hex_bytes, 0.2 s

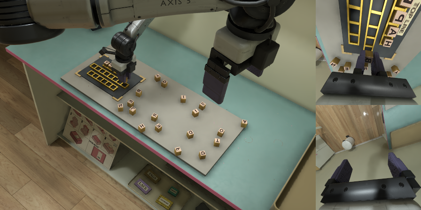R 152 394 430, 0 100 0, 74 0 67, 94. L -81 1008 1079, 0 100 0, 62 0 79, 19. Base. Camera 1082, 4 74 68, 100 -6 0

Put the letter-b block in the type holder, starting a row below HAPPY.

80080080080080080000080380187A800800800FFD800800800
